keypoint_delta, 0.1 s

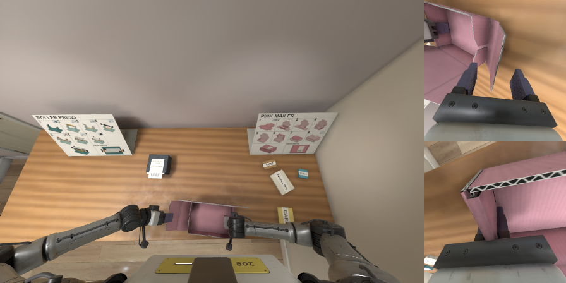R 107 885 -121, 0 100 0, -99 0 10, 9. L -231 783 -89, 55 83 -6, -83 56 9, 65. Base. Head 0 69. Camera 907, 0 93 36, 100 0 0

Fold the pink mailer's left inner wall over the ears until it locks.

R501508500495500500504500499 L459526504511498500512485500 B500500500
